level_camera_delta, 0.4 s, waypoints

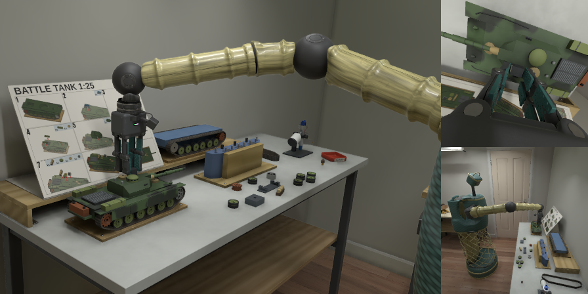R -223 382 1148, 1 100 1, -61 1 -79, 28. Camera 512, 2 26 96, 100 -7 0

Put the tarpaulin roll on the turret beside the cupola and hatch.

R511479504500500501501
